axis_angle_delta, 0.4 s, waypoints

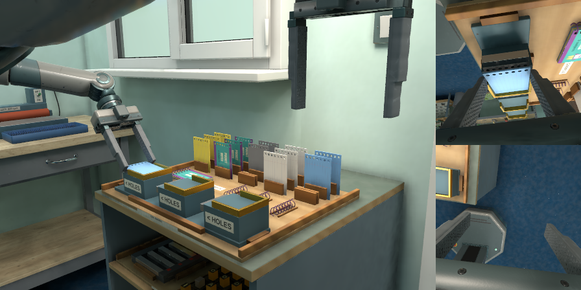R 529 -232 290, 0 0 -100, 0 -100 0, 128. L 561 365 91, -1 -67 -74, 100 0 -1, 74. Base. Camera 42 -500 360, 67 71 -23, 72 -69 -3

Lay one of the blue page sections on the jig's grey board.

right position: 0.0 0.0 0.0; rotation: 1.00 -0.08 -0.02 0.1
left position: 0.0 -0.1 -0.1; gripper: 8.7
base: 0.0 0.0 0.0
